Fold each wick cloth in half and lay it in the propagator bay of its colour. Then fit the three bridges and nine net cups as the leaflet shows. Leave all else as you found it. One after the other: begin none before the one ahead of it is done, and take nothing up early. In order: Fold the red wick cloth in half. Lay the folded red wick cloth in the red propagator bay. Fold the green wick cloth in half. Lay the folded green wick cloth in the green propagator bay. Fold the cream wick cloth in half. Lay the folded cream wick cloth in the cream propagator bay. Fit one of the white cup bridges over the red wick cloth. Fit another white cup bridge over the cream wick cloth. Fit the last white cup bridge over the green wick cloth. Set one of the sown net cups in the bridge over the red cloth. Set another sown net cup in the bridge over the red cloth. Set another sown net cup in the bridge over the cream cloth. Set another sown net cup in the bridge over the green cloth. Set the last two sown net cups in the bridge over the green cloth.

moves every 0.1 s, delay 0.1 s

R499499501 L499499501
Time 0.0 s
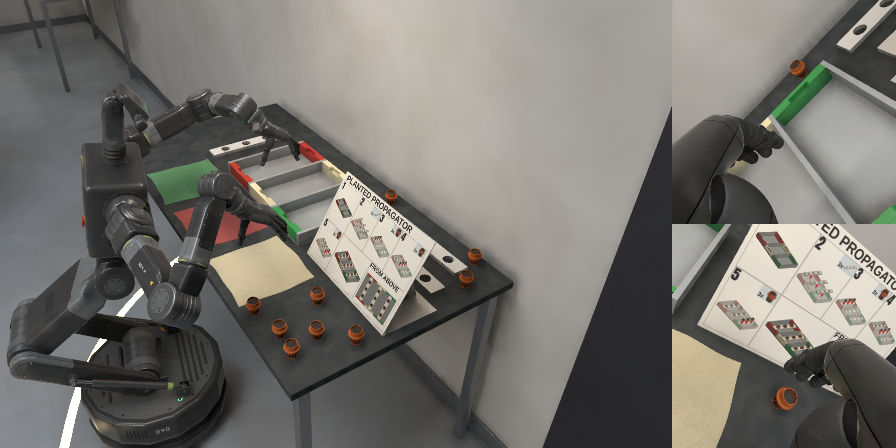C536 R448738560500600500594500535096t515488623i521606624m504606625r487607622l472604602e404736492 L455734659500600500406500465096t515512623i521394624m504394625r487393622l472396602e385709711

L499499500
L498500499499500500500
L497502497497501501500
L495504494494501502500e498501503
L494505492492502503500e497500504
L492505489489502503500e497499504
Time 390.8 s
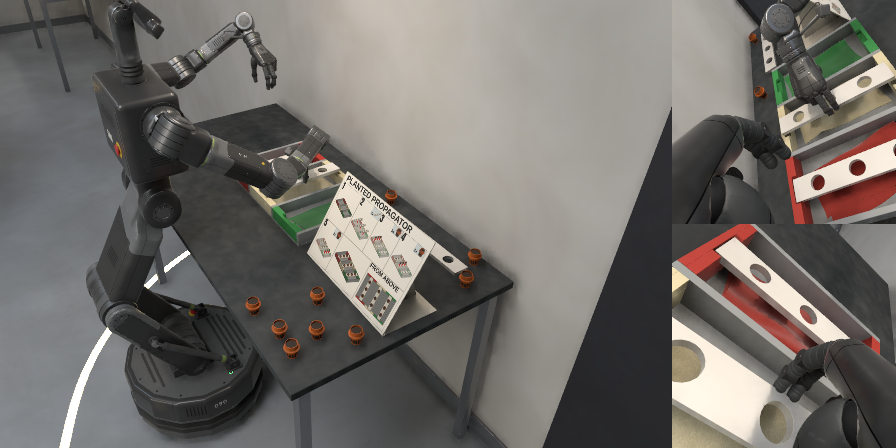C536 R469772697502600501446500584048t515515625i524578625m507578625r490543556l478542551e457719606 L432708761499600499431500572072t515497624i524410626m506410625r490460566l479461560e357695753

hold
R499498499t503522496i498489499
hold
hold
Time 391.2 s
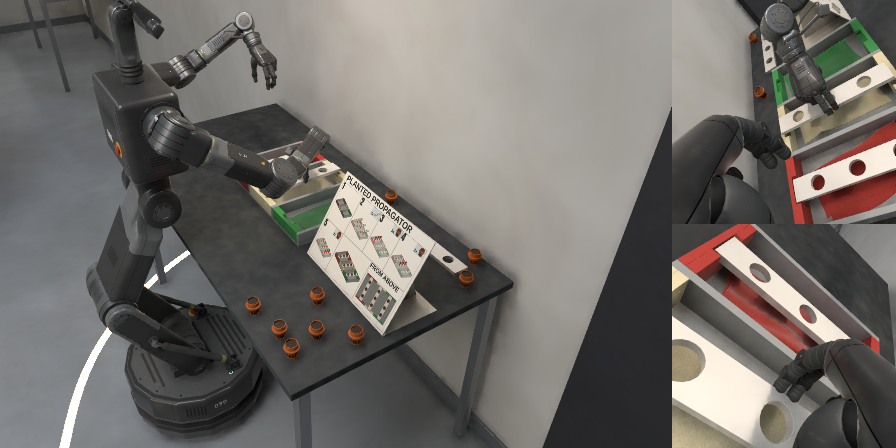C536 R469772697502600501446500584048t516515625i523578625m507578625r490543556l478542551e457719606 L432708761499600499431500572072t515497624i524410626m506410625r490460566l479461560e357695753

hold
R499500499
R499501499500501500500
R499501499
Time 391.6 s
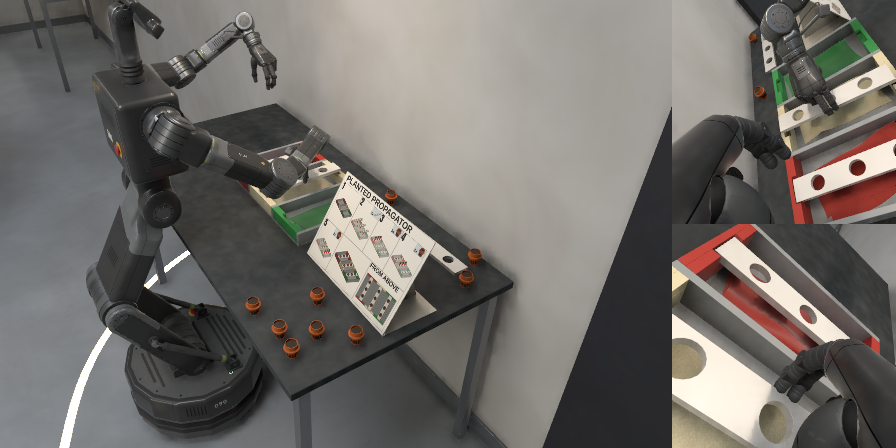C536 R469772697502600501446500584048t516515625i523579626m506578625r490543556l478542551e457719606 L432708761499600500431500572072t515497624i524410626m506410625r490460566l479461560e357695753

R499501499t500523496
R499501499
R499502499500501500500
R499502499
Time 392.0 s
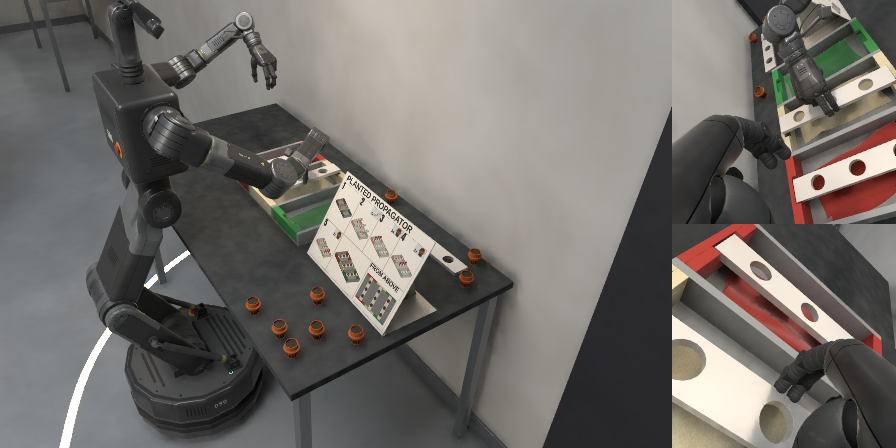C536 R469773697502600501446500584048t516515625i523578626m506578625r490543556l478542551e456720606 L432708761499600500431500572072t515497624i524410626m506410625r490460566l479461560e357695753

R499502499
R499502498
R499502498
R499502498
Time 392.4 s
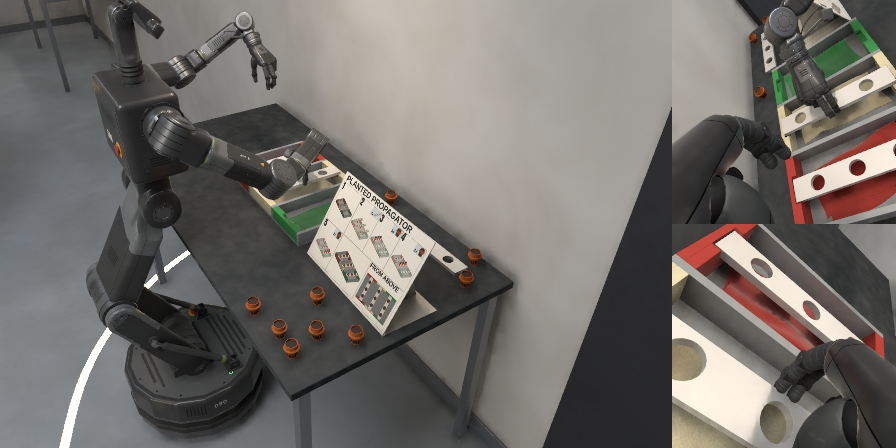C536 R468775697502600501447500585048t515515625i523578626m506578625r490543556l478542551e456720606 L432708761499600500431500572072t515497624i524410626m506410625r490460566l479461560e357695753

R500502499
R500502499
R500502499
R499502499
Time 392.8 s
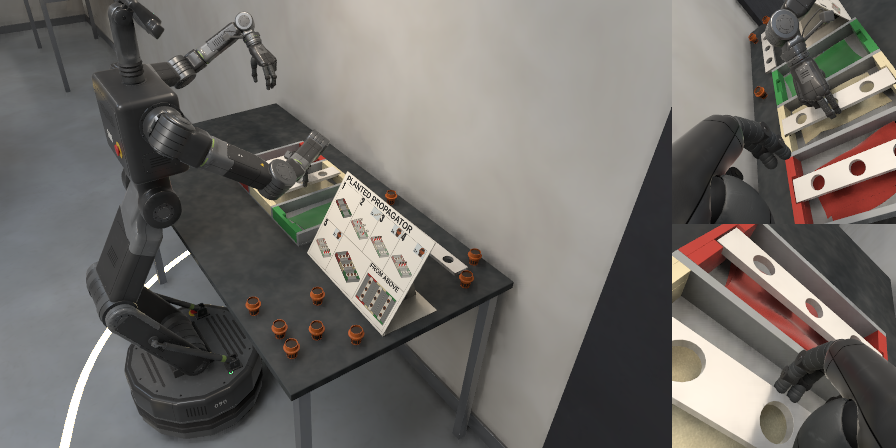C536 R469776697502600501447500585048t515515625i523578626m506578625r490543556l478542551e455721606 L432708761499600500431500572072t515497624i524410626m506410625r490460566l479461560e357695753

R499501499
R499501499
hold
R500501499
hold
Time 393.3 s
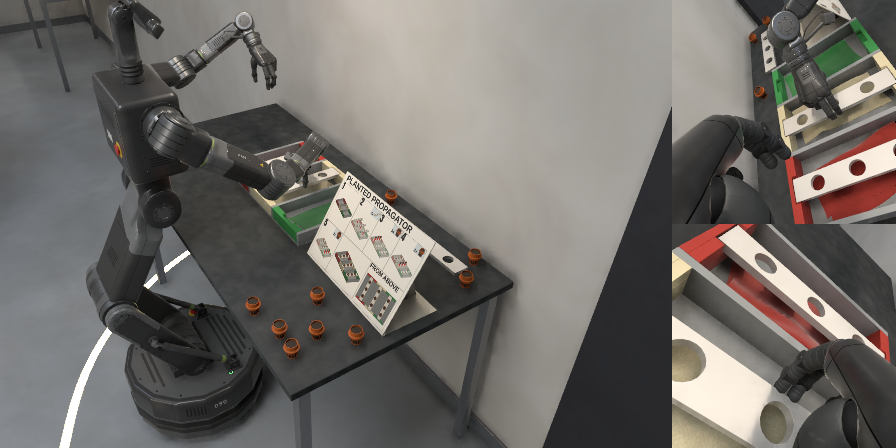C536 R468777697502600501447500585048t515515625i523578626m506578625r490543556l478542551e455721607 L432708761499600500431500572072t515497624i524410626m506410625r490460566l479461560e357695753

hold
R500498499
hold
R500499499
hold
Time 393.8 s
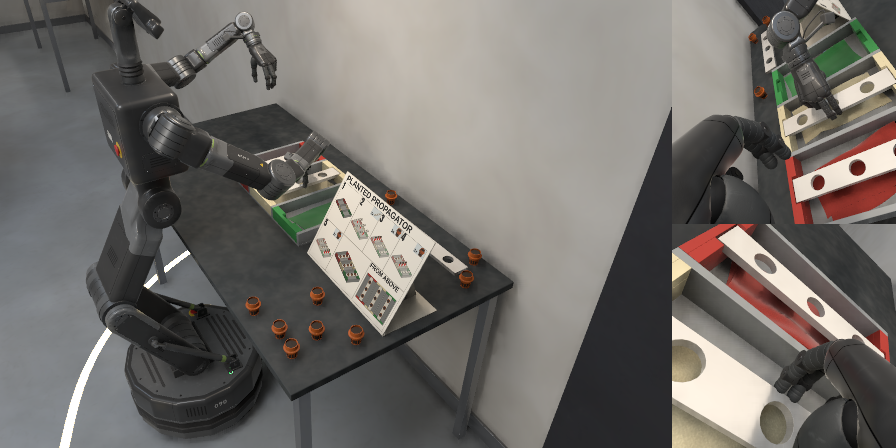C536 R468777697502600501447500585048t515515625i523578626m506578625r490543556l478542551e455721607 L432708761499600499431500572072t515497624i524410626m506410625r490460566l479461560e357695753

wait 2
R499500499
R499501499
R499502499
R500503499
R500503499500500500500
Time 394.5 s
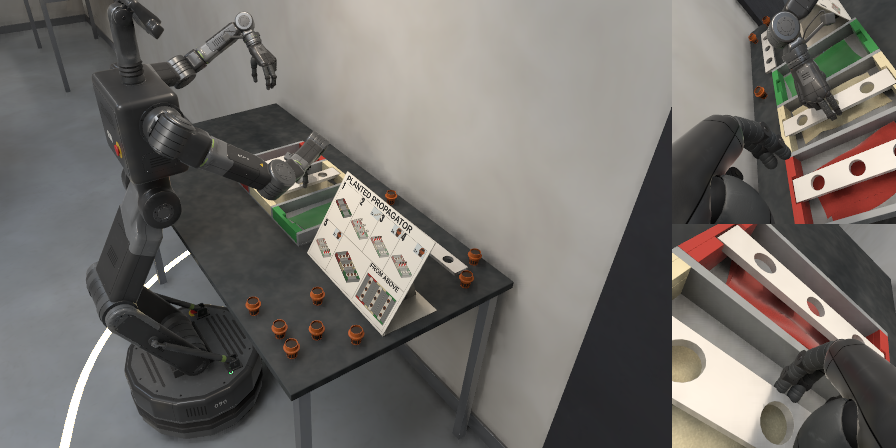C536 R468777698502600501447500585048t515514625i523578626m506578625r490543556l478542551e455721607 L432708761499600500431500572072t515497624i524410626m506410625r490460566l479461560e357695753

hold
R499502498
hold
hold
hold
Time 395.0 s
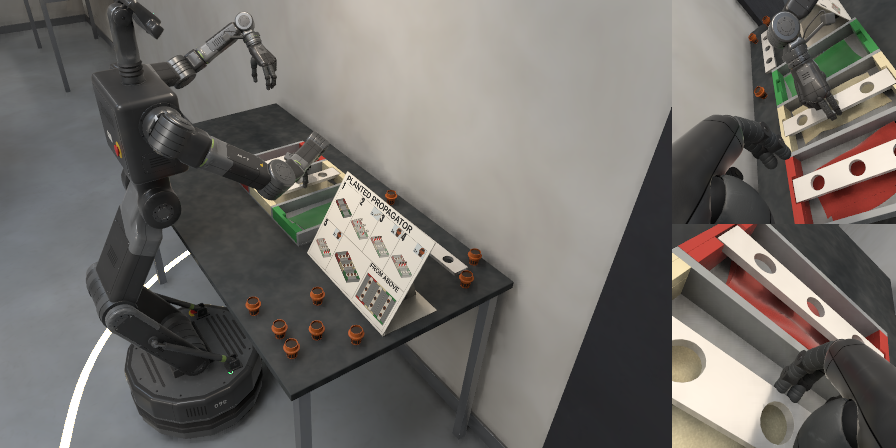C536 R468777698502600501447500585048t515514625i523578626m506578625r490543556l478542551e455721607 L432708761499600500431500572072t515497624i524410626m506410625r490460566l479461560e357695753

R500501498t502517497i500492499m499492498
R500500498t500506500i500497500m500497500
Rt500499500i500501500m500501500
Rt500499500
R500500498t500499500i500502500m500502500
Rt500498500i500502500m500502500
Rt500495500i500506500m500506500r500499501l500499501
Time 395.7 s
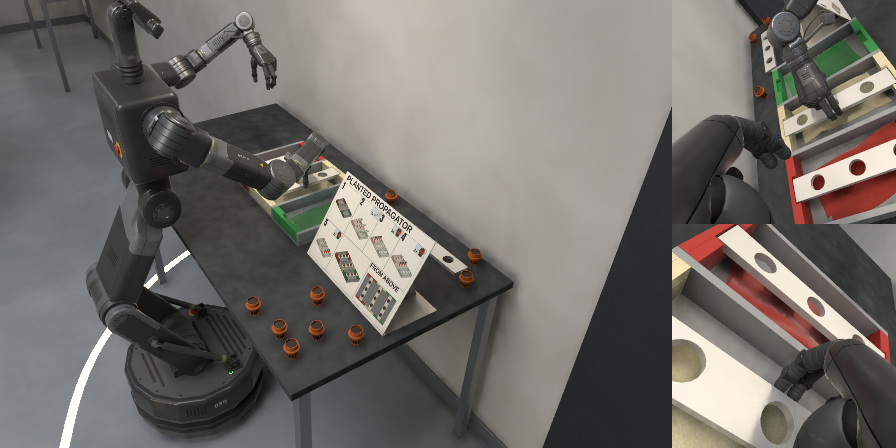C536 R468777698502600501447500585053t515512625i523580626m506580625r490543556l478542551e455721607 L432708761499600499431500572072t515497624i524410626m506410625r490460566l479461560e357695753

Rt500491500i500509500m500510500r500499502l500500503
Rt500493500m500508500r500498506l500499504
Rr500499504l501497504
Rt500500499i500500499m500500501r500498506l501498505
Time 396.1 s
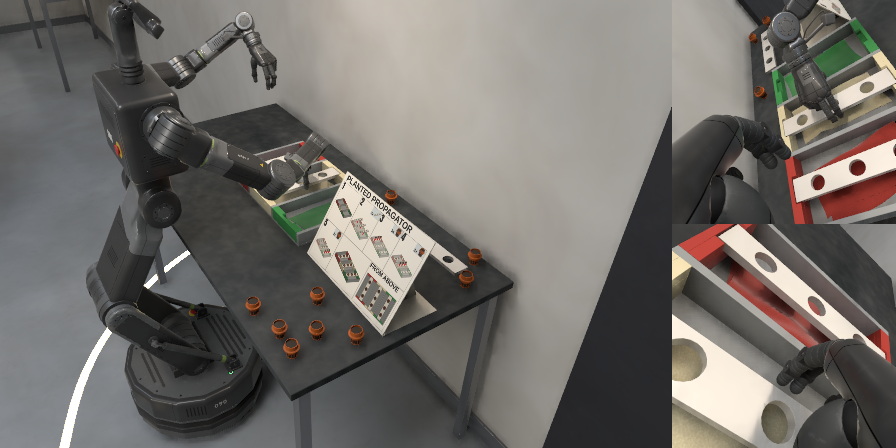C536 R468778697502600501447500585070t514504625i523589626m506589625r490542560l478541554e455721607 L432708761499600500431500572072t515497624i524410626m506410625r490460566l479461560e357695753

R499498499i500499500m500499501r500499505
Rm500499500
R500498499t500501500l500500502
R500498499r500500501
R500497499
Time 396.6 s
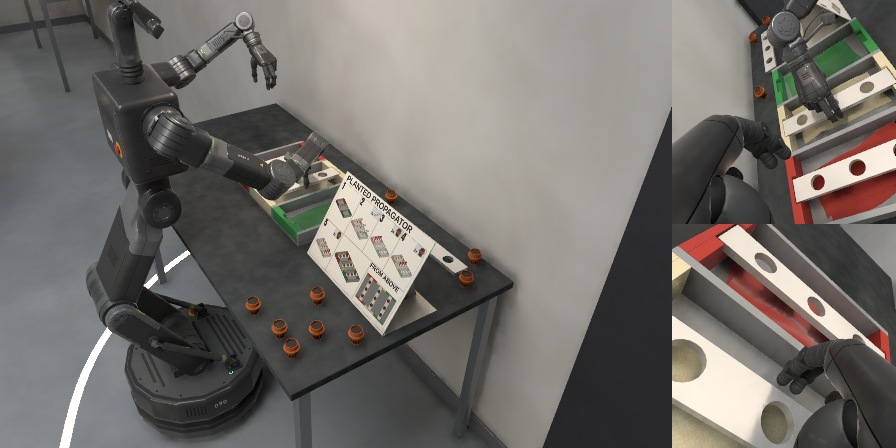C536 R468777698502600501447500585068t515505624i523588626m506588625r490540565l478539559e455721607 L432708761499600500431500572072t515497624i524410626m506410625r490460566l479461560e357695753

R499496499
R500494498l501500500
R500492498
R500490499
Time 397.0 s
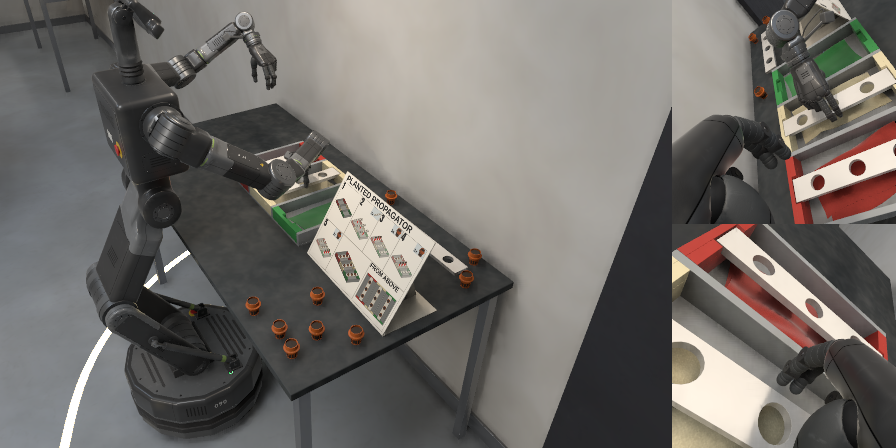C536 R468776698502600501447500585067t515506624i523588626m506588625r490540566l479539560e455721607 L432708761499600499431500572072t515497624i524410626m506410625r490460566l479461560e357695753

R499488499500500501500
R499487499
R500486499
R500486499500499501500
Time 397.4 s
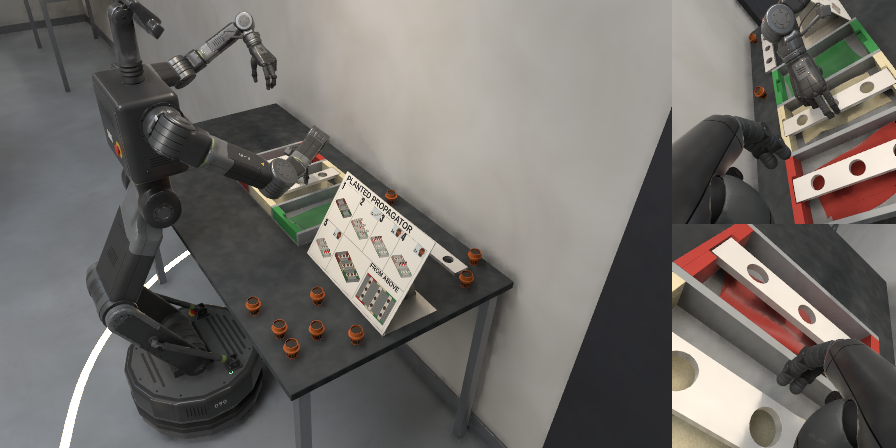C536 R468772698501600501447500585067t515505624i523588626m506588625r490540566l479539560e456720606 L432708761499600499431500572072t515497624i524410626m506410625r490460566l479461560e357695753

R500487499
R499488498
R499489498
R500491499
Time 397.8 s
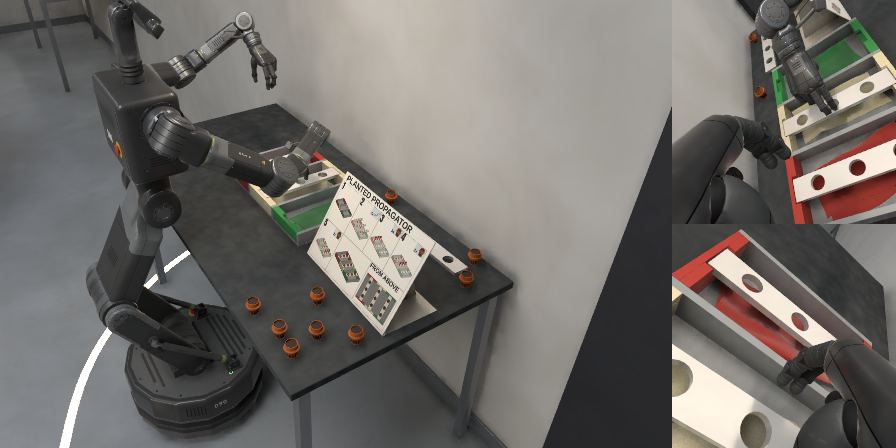C536 R468767698500600501446499584067t515505624i523588626m506588625r490540566l479539560e457718606 L432708761499600499431500572072t515497624i524410626m506410625r490460566l479461560e357695753

R500494499
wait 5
R500499498
hold
hold
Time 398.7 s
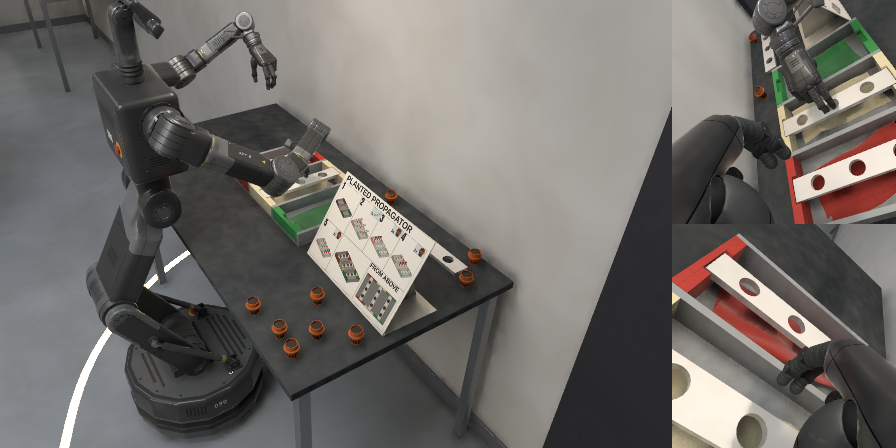C536 R468765698500600501446499584067t515505624i523588626m506588625r490540566l479539560e458717606 L432708761499600500431500572072t515497624i524410626m506410625r490460566l479461560e357695753

hold
R501495497500503500500
R502491495500507500500
R504486493500511500500
R505482491500514500500
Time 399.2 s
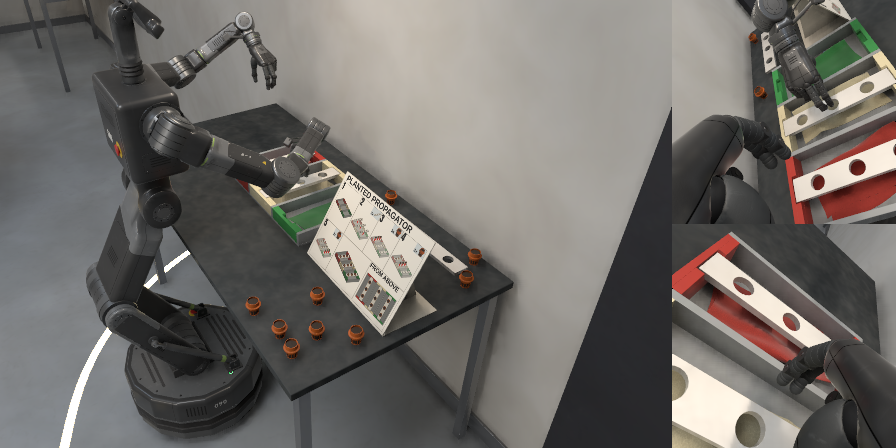C536 R469763697500600501452500587067t515505624i523588626m506588625r490540566l479539560e458717604 L432708761499600499431500572072t515497624i524410626m506410625r490460566l479461560e357695753

R506479490500516500500
R507478490500517500500
R507478490500518501500
R507478490500518501500
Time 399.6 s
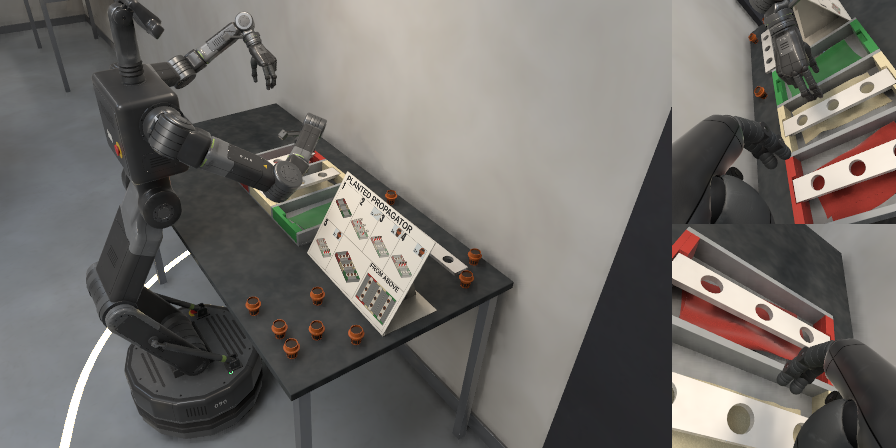C536 R472756693500600500472500596067t515505624i523588626m506588625r490540566l479539560e461717597 L432708761499600499431500572072t515497624i524410626m506410625r490460566l479461560e357695753

R507477489500518500500
R507477489499518500500
R507477489499518500500e507491489
R507478489500518500500
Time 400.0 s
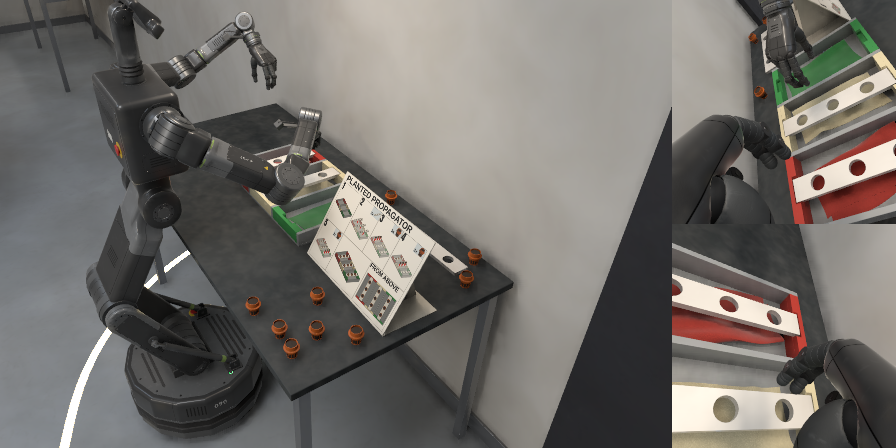C536 R475747690500600500497500600067t515505624i523588626m506588625r490540566l479539560e463715592 L432708761499600499431500572072t515497624i524410626m506410625r490460566l479461560e357695753

R507478489500517500500
R508478488500518500500
R508479488500518500500
R509479488500518500500
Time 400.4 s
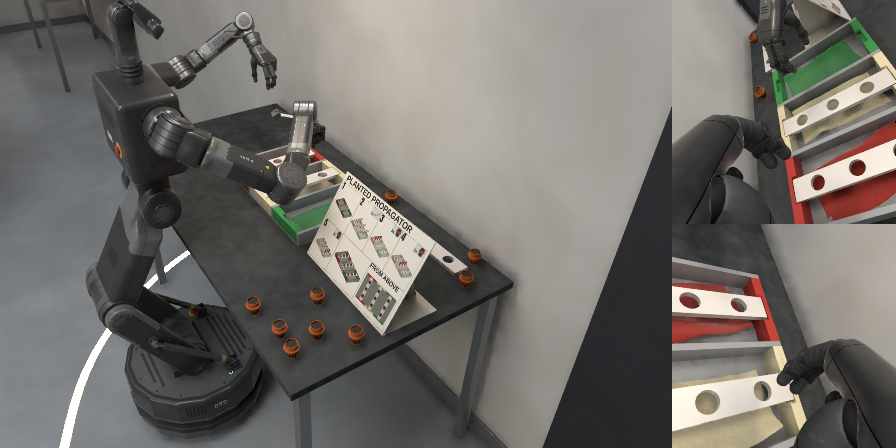C536 R478739686500600500521500598067t515505624i523588626m506588625r490540566l479539560e465712588 L432708761499600499431500572072t515497624i524410626m506410625r490460566l479461560e357695753

R509479488500518500500
R509480488500518500500
R509481487499518500500
R510481486499518500500
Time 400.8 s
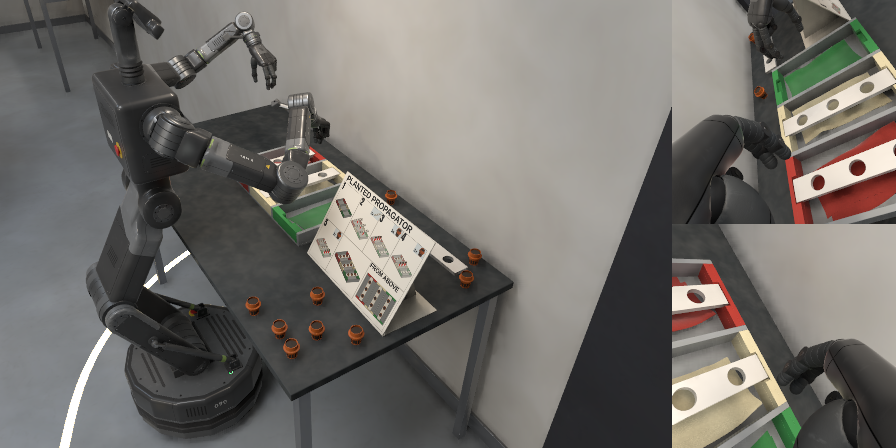C536 R482731681500600500545500590067t515505624i523588626m506588625r490540566l479539560e466710586 L432708761499600500431500572072t515497624i524410626m506410625r490460566l479461560e357695753

R510481486500518500500
R510481486500518499500
R510481486500517500500
R510481487500517500500
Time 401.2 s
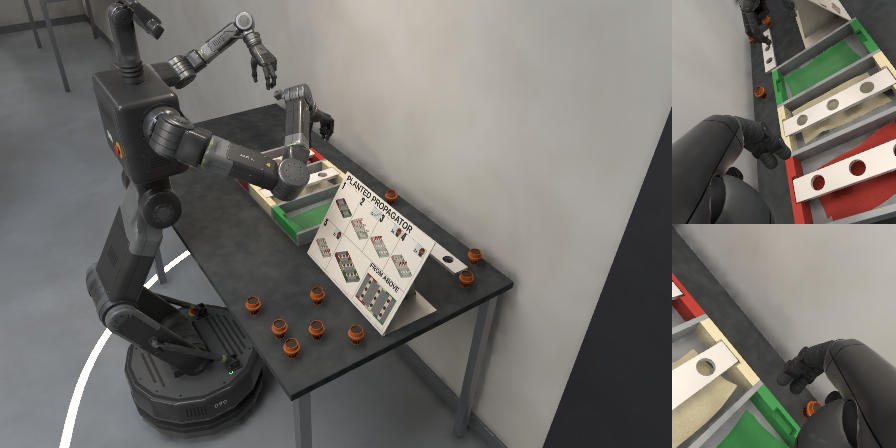C536 R486724676500600500565500576067t515505624i523588626m506588625r490540566l479539560e467708585 L432708761499600500431500572072t515497624i524410626m506410625r490460566l479461560e357695753

R510482487500518500500
R509482487499518500500
R510484486499518500500
R511485485500518500500
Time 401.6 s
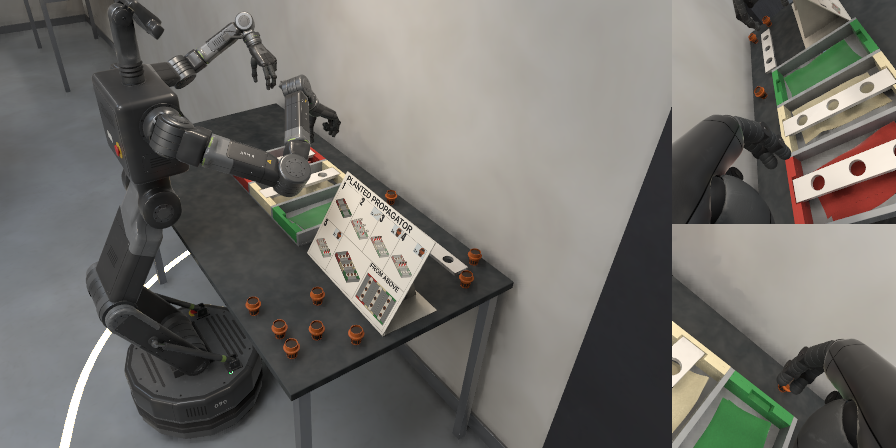C536 R490717671499600500582501558067t515505624i523588626m506588625r490540566l479539560e468705586 L432708761499600500431500572072t515497624i524410626m506410625r490460566l479461560e357695753

R512487485500518500500
R512488485500518499500
R512488485499518499500
R512489484499518500500
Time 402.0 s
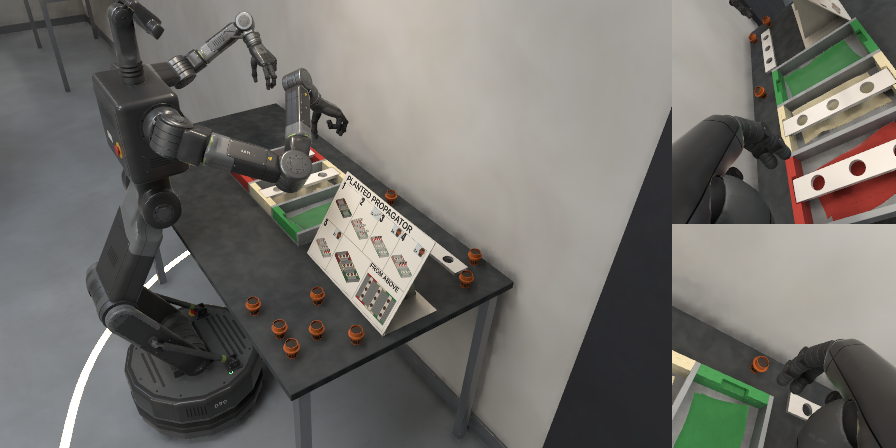C536 R495712666500600500593500536067t515505624i523588626m506588625r490540566l479539560e469702587 L432708761499600500431500572072t515497624i524410626m506410625r490460566l479461560e357695753

R512490485500517500500e503490501
R511491486500515500500e504487498
R509492488500512500500e504487497
R506494491500509500500e504488497
